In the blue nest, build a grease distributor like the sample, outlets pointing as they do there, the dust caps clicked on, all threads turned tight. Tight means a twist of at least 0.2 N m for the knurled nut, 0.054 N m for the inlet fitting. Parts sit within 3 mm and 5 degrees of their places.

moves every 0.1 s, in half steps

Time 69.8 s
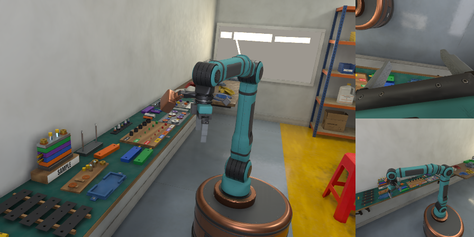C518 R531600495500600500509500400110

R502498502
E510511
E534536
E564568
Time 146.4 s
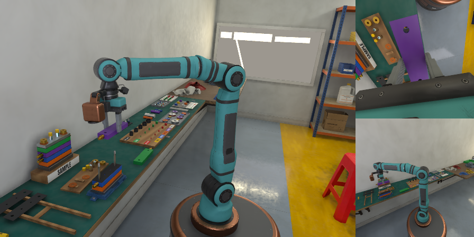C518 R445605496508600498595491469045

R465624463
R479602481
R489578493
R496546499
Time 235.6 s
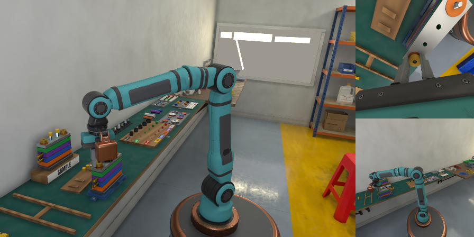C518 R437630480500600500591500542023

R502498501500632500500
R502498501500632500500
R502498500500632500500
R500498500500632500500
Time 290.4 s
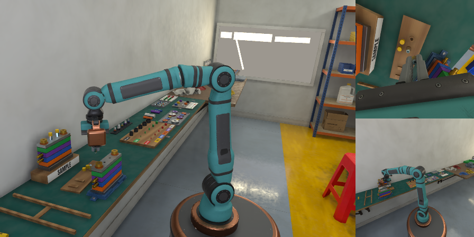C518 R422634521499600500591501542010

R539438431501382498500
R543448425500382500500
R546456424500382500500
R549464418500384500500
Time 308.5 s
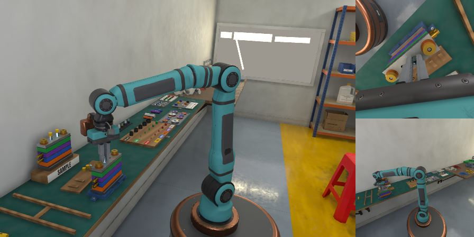C518 R439629489500600500423500437010

R501498501500632500500
R502498501500632500500
R502498501500632500500
R502498500500632500500
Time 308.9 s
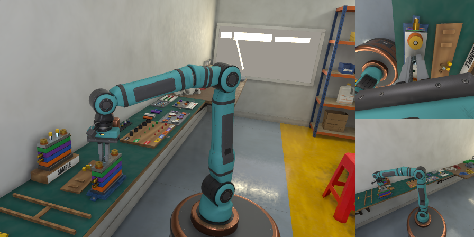C518 R439629489500600500401500512010

R502498500500634500500
R502498500500610500500
R503498501500566500500
hold
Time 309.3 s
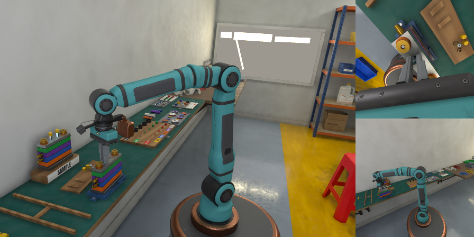C518 R439629489500600500424500565010

R501498502
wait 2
R501498502500500500510
R501498502500500500508
hold
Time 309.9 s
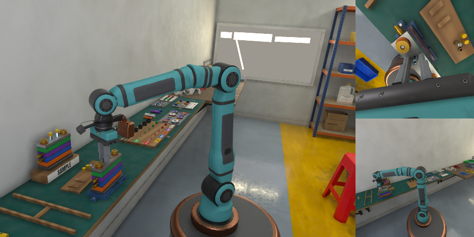C518 R439629489500600500424500565018

hold
R501496502500476500500
R501496502500434500500
R501498502500396500500
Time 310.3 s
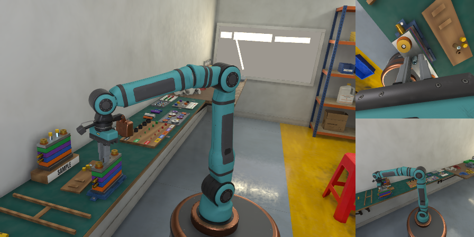C518 R439629489500600500416500554018

R503498501500374500500
R503498501500370500500
R502496502500368500500
R502496502500370500500
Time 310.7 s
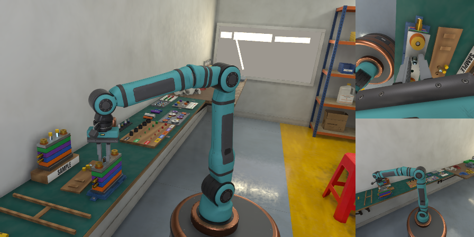C518 R439629489500600500402500480018

R502498502500368500500
R501498503499370502500
R502498501499368502500
R503496503499370501500
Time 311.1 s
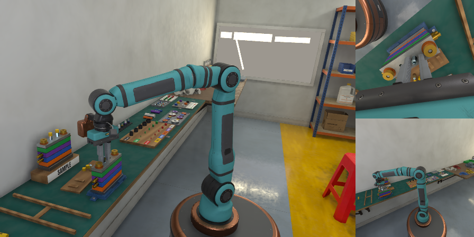C518 R439629489500600500445500416018

R503496501500368500500
R501498502500370500500
R500498502500368500500
R502498502500370500500
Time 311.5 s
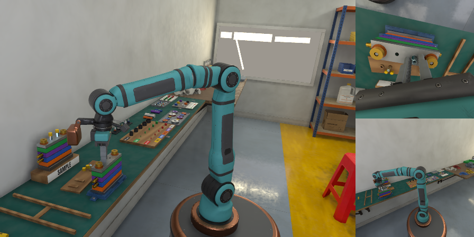C518 R439629489500600500522500402018

R503496503498368500500
R504496502498370499500
R500498503498368499500
R501498501500370500500
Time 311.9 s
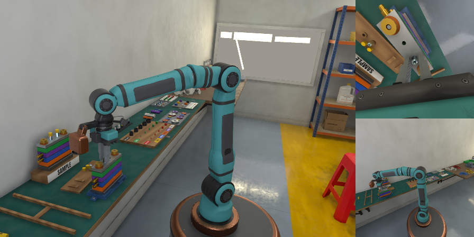C518 R440629489500600500585500447018

R501498502500370500500
R503496501500370500500
R500498502500368500500
R500498502500368500500
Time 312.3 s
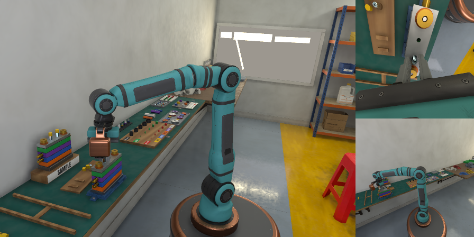C518 R439629489500600500597500524018

R501498502500368500500
R502496501500370500500
R503496502500370500500
R501498501500390500500
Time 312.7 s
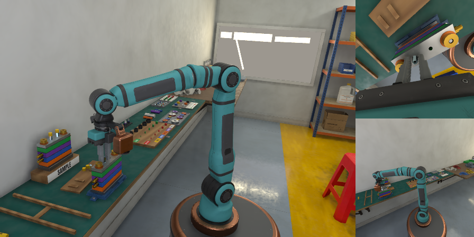C518 R439629489499600500551500586018

R501498502500424500500
R501498502500462500482
hold
hold
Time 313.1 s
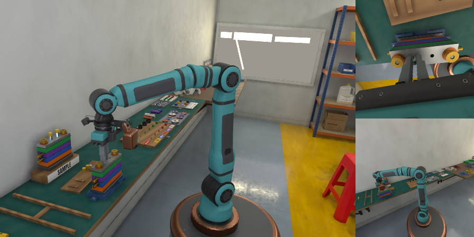C518 R439629489500600500519500598010

R502498502500500500500
R502498502500524500500
R502498502500566500500
R502498502500606500500
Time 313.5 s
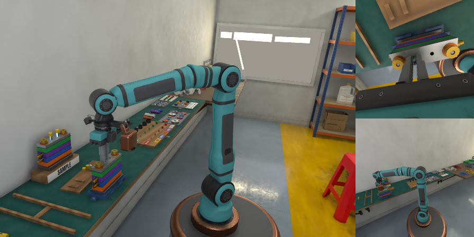C518 R439629489500600500540500592010

R503498501500626500500
R503498501500632500500
R503498500500634500500
R502498501500634500500
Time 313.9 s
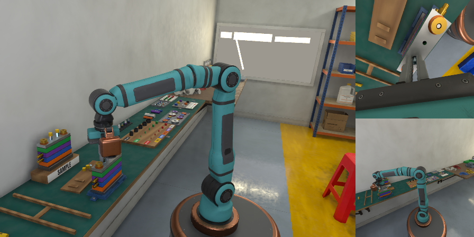C518 R439629489500600500589500545010

R502498501498632499500
R502498501498632501500
R502498500500632502500
R502498500500632502500
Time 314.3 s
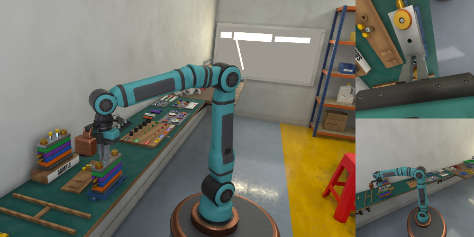C518 R440629489500600500590500457010

R500498500500632500500
R500498500498632501500
R500498500499634501500
R500498500499634502500
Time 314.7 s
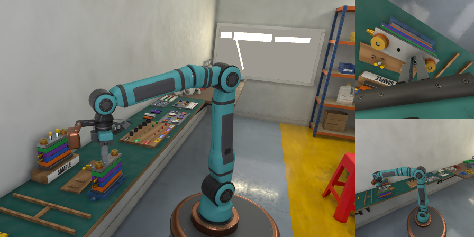C518 R440629489500600500541500409010

R500498500500632500500
R500498500500632500500
R500498500500632502500
R500498502500632502500
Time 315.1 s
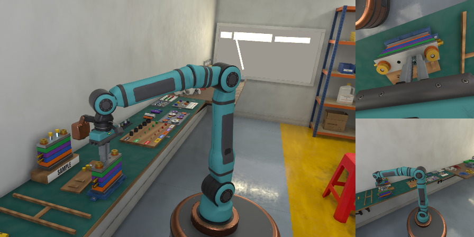C518 R440629489500600500454500411010

R501498502501632502500
R501498502500632500500
R501498501500634500500
R502498501500634500500
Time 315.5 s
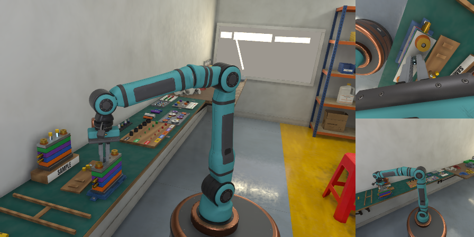C518 R439629489500600500404500472010

R502498501500634500500
R502498502500632500500
R502498502500632500500
R500498502500608500500
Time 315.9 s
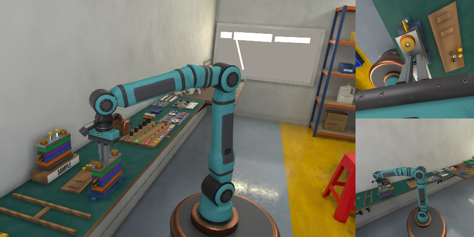C518 R439629489499600500413500550010

R501498502500566500500
hold
hold
hold
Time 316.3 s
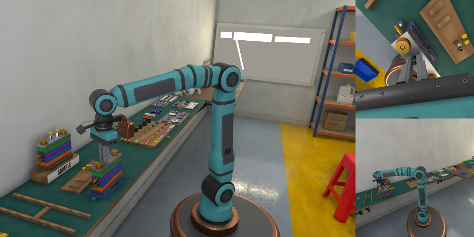C518 R439629489500600500424500565010

R501498502500500500510
R501498502500500500508
R501496502500492500500
R503496500500456500500
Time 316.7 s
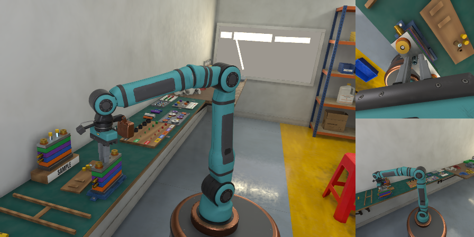C518 R439629489500600500423500563018

R503496500500414500500
R503498500500382500500
R501498502500370500500
R501498504500368500500
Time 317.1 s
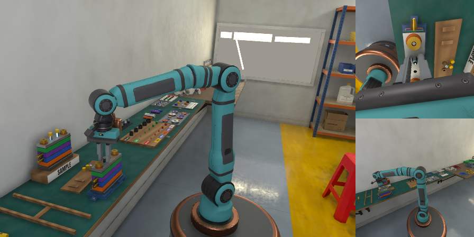C518 R439629489500600500400500500018

R502498502500368500500
R502496502500370500500
R502496501499370502500
R501496503499370502500
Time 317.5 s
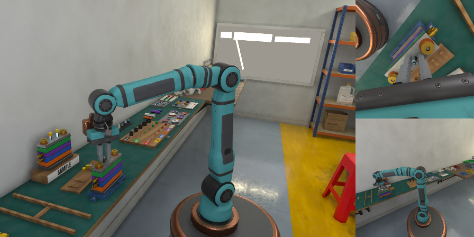C518 R439629489500600500430500429018

R503498503499368502500
R503498503500368500500
R503498501500368500500
R502498501500370500500
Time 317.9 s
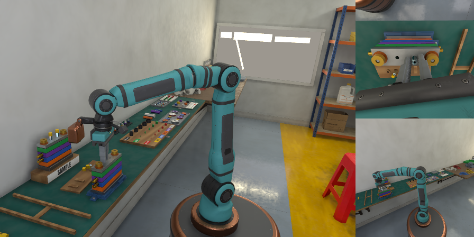C518 R439629489500600500502500400018

R502498502500370500500
R502496502500370500500
R501496503498368499500
R502496501498368499500
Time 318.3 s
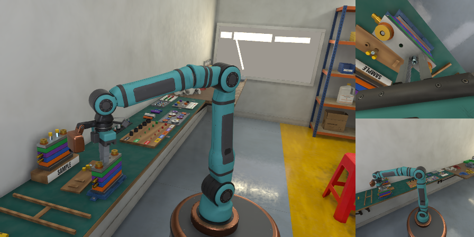C518 R440629489500600500573500432018

R502498501498368499500
R501498502500370500500
R501498502500370500500
R501498502500370500500
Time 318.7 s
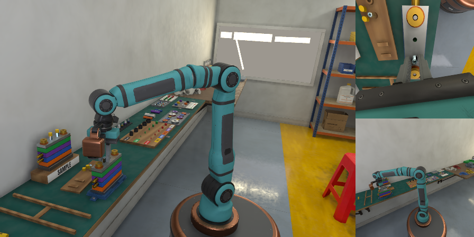C518 R439629489500600500600500504018

R502498502500368500500
R502498502500368500500
R501496503500368500500
R501496503500370500500
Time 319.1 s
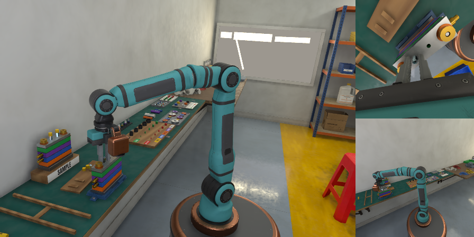C518 R439629489499600500567500575018

R501496501500376500500
R501498502499406498500
R503498501499444498482
R502498501500476500500
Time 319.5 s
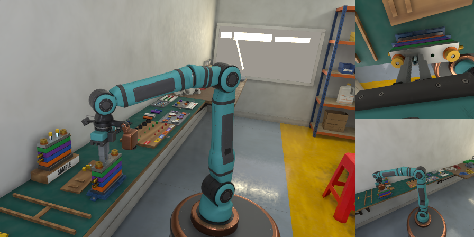C518 R439629489500600500520500598011

hold
hold
R502498500500508500500
R502498502500546500500
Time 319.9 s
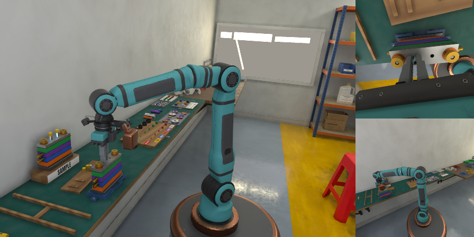C518 R439629489500600500520500598010

R502498502500590500500
R502498501500622500500
R503498501500630500500
R503498501500632500500
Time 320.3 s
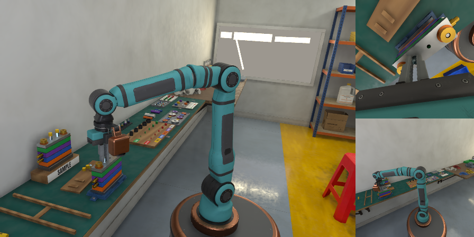C518 R439629489500600500579500562010

R501498501500632500500
R502498501500632500500
R502498501500632500500
R502498500500632502500
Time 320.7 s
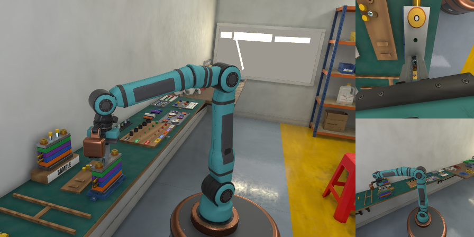C518 R439629489500600500599500486010

R502498500500632502500
R502498500500632500500
R500498500500634500500
R500498500500634500500
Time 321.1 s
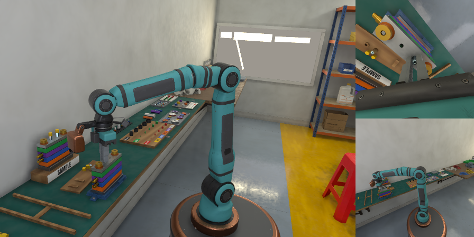C518 R439630489500600500559500419010

R501498501499634501500
R502498501499632502500
R502498501500632500500
R502498500500632500500
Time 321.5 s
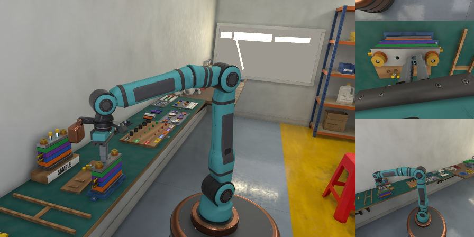C518 R439630489500600500482500402010

R502498500500632500500
R502498499500632500500
R501498502500632500500
R501498502500632500500
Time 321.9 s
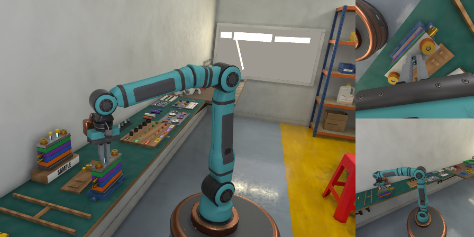C518 R439630489500600500417500444010

R502498501500632500500
R502498501501634498500
R502498501500634500500
R502498500500632500500
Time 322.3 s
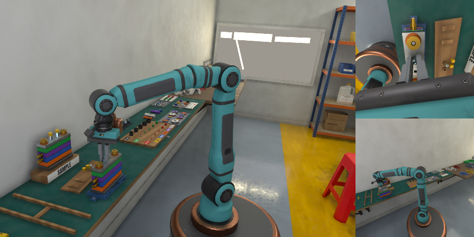C518 R439630489500600500401500512010

R502498500500624500500
R503498501500588500500
hold
hold
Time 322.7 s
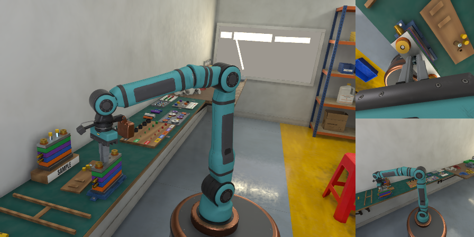C518 R439630489499600500424500565010

R501496502500502500500
hold
hold
R501498502500500500510
R501498502500500500508
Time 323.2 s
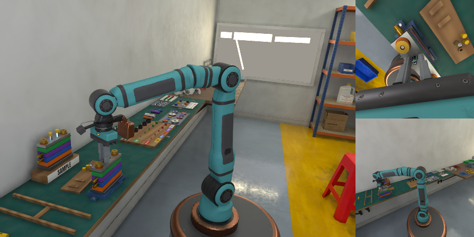C518 R439630489500600500424500565020

hold
R501496502
R501496502500492500500
R503496500500454500500
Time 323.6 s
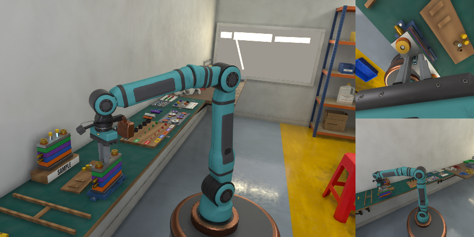C518 R439630489500600500423500563018

R503498500500412500500
R503498500500380500500
R501498502500368500500
R501498502500366500500
